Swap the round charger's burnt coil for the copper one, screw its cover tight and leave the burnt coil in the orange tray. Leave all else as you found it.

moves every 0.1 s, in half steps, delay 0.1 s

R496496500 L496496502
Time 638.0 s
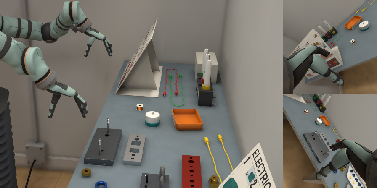C524 R451634508500600500598500521081t513490603i518589604m503590605e376549469 L463624628500600500402500479081t513510603i518411604m503410605e402615677

R496490500 L496490502e498482506
R496476502500500498500e500490494 L496476500500500498500e493448516
R494460502e499478488 L494458500e487420519
R494448500e499472486 L494446502e483410513
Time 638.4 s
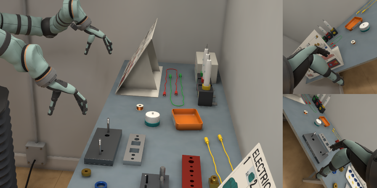C524 R451630509501600500598499521081t513490603i518589604m503590605e375546469 L463619628501600500402501479081t513510603i518411604m503410605e401605680

R494442498e497470486 L494442502e484410507
R496450500e499480482 L496452500e486428503
R498460500e503488478 L500462502e488444499
R500462500e503490478 L502462502e488446497
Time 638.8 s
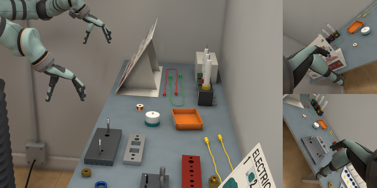C524 R450619508501600500598499521081t513490603i518589604m503590605e374540465 L462609628501600500402501479081t513510603i518411604m503410605e397587681

R500460502e503492478 L500460502e488446497
R498460502e503496476 L496462500e488448497
R496464500e503510470 L496464502e488448497
R496470500500500500500e505514472 L498472502e490452496
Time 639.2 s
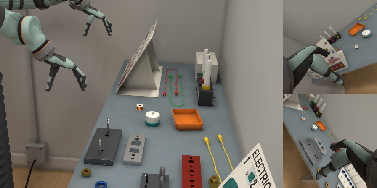C524 R451611509500600500598500521081t513490603i518589604m503590605e374538460 L462600628501600500402501479081t513510603i518411604m503410605e394575680

Re508496492 Le494468496
R498496500 L500498502500500502500
hold
hold
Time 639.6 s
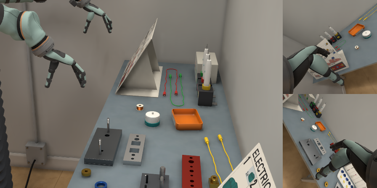C524 R451610508500600500598500521081t513490603i518589604m503590605e375538459 L463600628499600500402499479081t513510603i518411604m503410605e394571680

hold
hold
R494496498500502500500
R496500490502506502500
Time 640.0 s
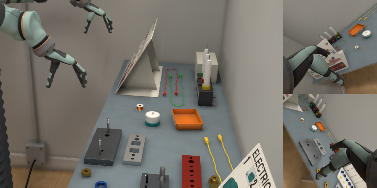C524 R451610508500600500598500521081t513490603i518589604m503590605e375538459 L463599628500600500402500479081t513510603i518411604m503410605e394571680

R497508482506514504500e495522486
R497518478510522505500e495546476
R495532478512528507500
R495546488514532509500e509580474
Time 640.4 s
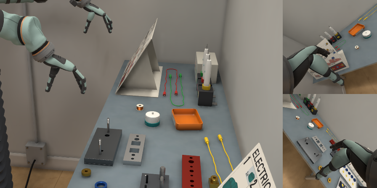C524 R451615504496600508600503506081t513490603i518589604m503590605e374546455 L463599628500600500402500479081t513510603i518411604m503410605e394571680

R496560510517532513500e523596479
R498570542517528517500e546608494
R500576574515522517500e563610511 Le500500500
R499570604509514516500e582598532
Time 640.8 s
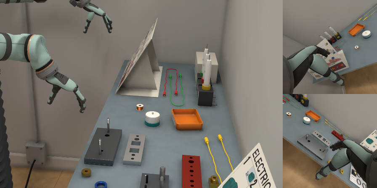C524 R451631513487597522598516485081t513490603i518589604m503590605e383568453 L463599627500600500402500479081t513510603i518411604m503410605e393570680

R496558626501506514500e597588555
R495540638494498506500e606564577
R491526639488492499500e607538591
R488512629484488491500e599518599
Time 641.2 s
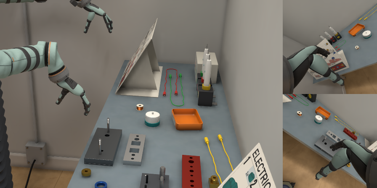C524 R450642541482597518596521484081t513490603i518589604m503590605e406583469 L463600628500600500402500479081t513510603i518411604m503410605e394571680

R488498615483486485500e585500600
R489490597483486481500e569490595
R492488575485488481500e552484584
R495486554487490483500e537482564
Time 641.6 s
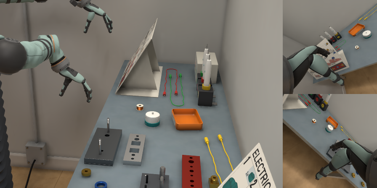C524 R449641563494600504599507492081t513490603i518589604m503590605e421581489 L463599628500600500402500479081t513510603i518411604m503410605e394570680

R496488534491494486500e524484545
R497492516e511492521
R496496504500498498500e502498506
hold
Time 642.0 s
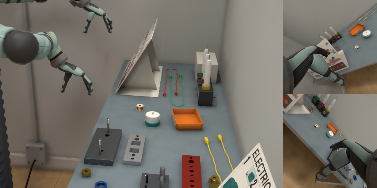C524 R449640567500600500600500495081t513490603i518589604m503590605e424579495 L463599628500600500402500479081t513510603i518411604m503410605e393570680

hold
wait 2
R498496500
R496494500
hold
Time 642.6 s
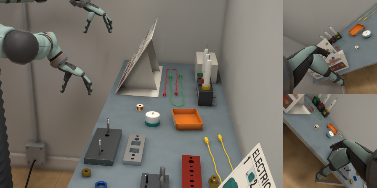C524 R449640567500600500600500496081t513490603i518589604m503590605e424578495 L463599628500600500402500479081t513510603i518411604m503410605e393570680

hold
hold
B502501499
R498496500 B508503496
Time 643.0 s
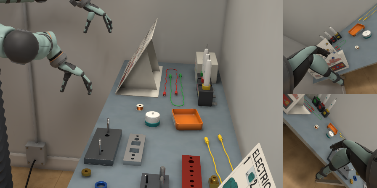C524 R448640567500600500600500496081t513490603i518589604m503590605e425578495 L463599628500600500402500479081t513510603i518411604m503410605e394570680

B517505492
B527508487
B536511482
B543514478
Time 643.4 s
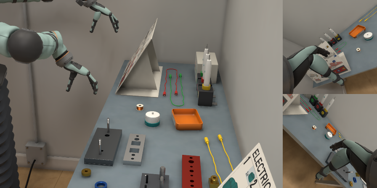C524 R458640568500600500600500492081t513490603i518589604m503590605e431578497 L474599628500600500402500483081t513510603i518411604m503410605e408571683

B549515476
B554516473
B558518471
B560518471
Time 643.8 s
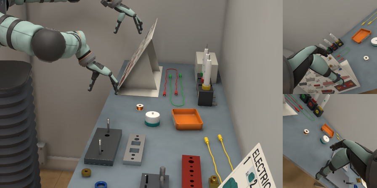C524 R478640570500600500599500484081t513490603i518589604m503590605e446578501 L500599628500600500400500491081t513510603i518411604m503410605e438570688

B561518470
B560518471
B556517472
B552515474
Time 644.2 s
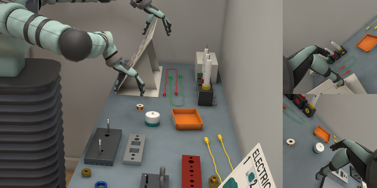C524 R502640569500600500597500475081t513490603i518589604m503590605e463578504 L529600626499600500400499500081t513510603i518411604m503410605e471570691

B546514477
B539512481
B531510485
B522507489
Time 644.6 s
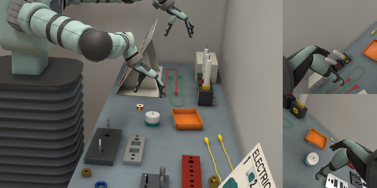C524 R517640568500600500595500469081t513490603i518589604m503590605e474578504 L547600622500600500400499506081t513510603i518411604m503410605e494570691

B512504494
hold
hold
hold
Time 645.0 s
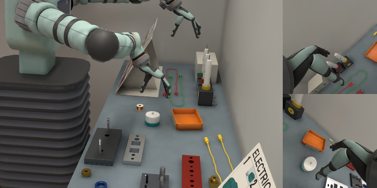C524 R519640567500600500595500468081t513490603i518589604m503590605e476578505 L550599621500600500400500507081t513510603i518411604m503410605e498570691

hold
hold
hold
hold
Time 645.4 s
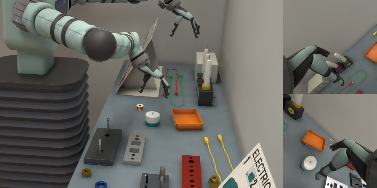C524 R520640567500600500595500468081t513490603i518589604m503590605e476578505 L550600621500600500400499507081t513510603i518411604m503410605e498570691

hold
hold
hold
E503506
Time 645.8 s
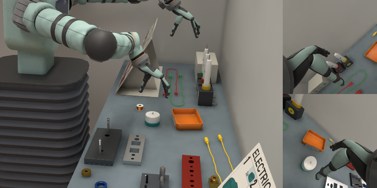C524 R519640567500600500595500468081t513490603i518589604m503590605e476578505 L550599621500600500400500507081t513510603i518411604m503410605e498570691

E513527
E528558
E541586
E548600
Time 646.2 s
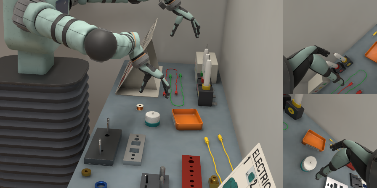C524 R519640567500600500595500468081t513490603i518589604m503590605e476578505 L550599621500600500400500507081t513510603i518411604m503410605e498570691

E545594
E533568
hold
hold
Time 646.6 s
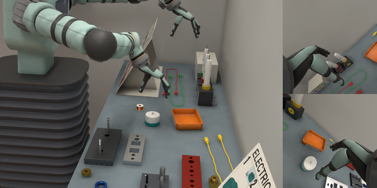C524 R519640567500600500595500468081t513490603i518589604m503590605e476578505 L550599621500600500400500507081t513510603i518411604m503410605e498570691

hold
hold
hold
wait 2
Re494526498
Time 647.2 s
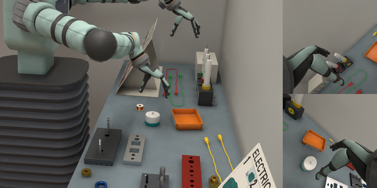C524 R519640567500600500595500468081t513490603i518589604m503590605e476578505 L550599621500600500400500507081t513510603i518411604m503410605e498570691

Re480566493
R498498502e472590498
Re466598506
Re463602514
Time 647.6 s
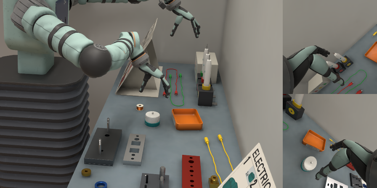C524 R519640567499600500595501468081t513490603i518589604m503590605e471595505 L550599621500600500400500507081t513510603i518411604m503410605e498570691

Re460602527
Re458600537
Re457598549
R496502502500504498500t500504501i500496501m500496500e462584555 Lt500496501i500504501m500504500
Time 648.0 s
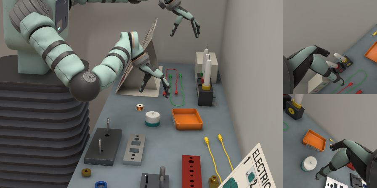C524 R519640567499600500595501468081t513490603i518589604m503590605e462617512 L550599621500600500400500507081t513510603i518411604m503410605e498570691

R496514506500512498500m500495500e477554548 Lt500490501i500510501m500510500
R499530510498522498500t500504501i500494501m500495500e491532539 Lt500489501i500513501m500512500
R499546514498528500500t500506500i500495500m500495500e495526538 Lt500488500i500512500m500512500
R499552516500532500500i500496500m500495500e493526541 Lt500489500i500511500m500512500
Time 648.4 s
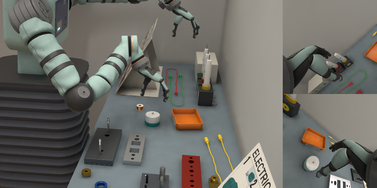C524 R519647569500600500589500454075t513495605i518582606m503584605e458627522 L550599621500600500400500507062t513498605i518425606m504423605e498570691

R497548512500532498500t500507501i500497500m500498500 Lt500498500i500501500m500501500
R497538508500530498500t500501500i500499500m500499500 Lt500485499i500509499m500506499
R498526504500526500500m500499500 Lt500496500i500503500m500504500
R498512500500526500500 Lt500499500i500501500m500502500
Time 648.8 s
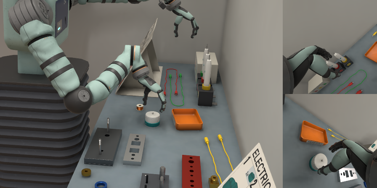C524 R519656571500600500576500435068t513500605i518579605m503581605e455632531 L550599621500600500400500507042t513487604i518433605m504431605e498570691

R500500500500534498500m500499500 Lt500502500i500499500m500502500
R500498502500546498500m500499500e478530594
R498496502498556500500
R496498500498558500500
